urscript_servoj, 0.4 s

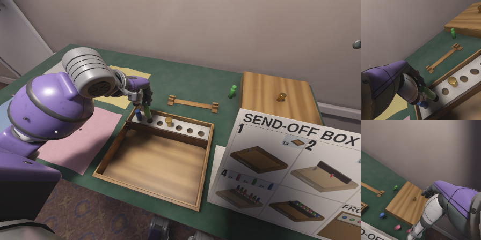R joints 113 55 -42 126 -103 111 -122, 447 -209 1143, 0 0 -100, 100 0 0, 96, tips 15 -12 123, 21 106 124, 4 106 125, -13 107 122. L joints 40 50 -10 139 37 -94 41, 428 236 904, 0 0 -100, -100 1 0, 10, tips 15 -32 124, 24 -59 125, 6 -55 125, -11 -43 56. Torso joints 396. Base. Head 18 55. Camera 166 22 1264, 54 18 -82, 31 -95 0
servoj([1.9706, 0.9680, -0.7335, 2.1943, -1.8041, 1.9374, -2.1296]) # right
rq_move(0) # right
set_thumb([0.015, -0.012, 0.123]) # right
set_index([0.021, 0.106, 0.124]) # right
set_middle([0.004, 0.106, 0.125]) # right
set_ring([-0.013, 0.107, 0.122]) # right
servoj([0.6996, 0.8732, -0.1819, 2.4294, 0.6467, -1.6474, 0.7108]) # left
rq_move(228) # left
set_thumb([0.015, -0.032, 0.124]) # left
set_index([0.024, -0.059, 0.125]) # left
set_middle([0.006, -0.055, 0.125]) # left
set_ring([-0.011, -0.043, 0.056]) # left
set_torso([0.396])
set_base([0.000, 0.000, 0.0000])
set_head([0.3147, 0.9616])

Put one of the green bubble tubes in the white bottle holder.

servoj([0.6339, 0.8663, -0.1985, 2.4072, 0.5854, -1.5781, 0.7013]) # left
rq_move(255) # left
set_thumb([0.015, -0.040, 0.122]) # left
set_index([0.023, -0.056, 0.124]) # left
set_middle([0.006, -0.051, 0.123]) # left
set_base([0.000, 0.000, -0.0001])
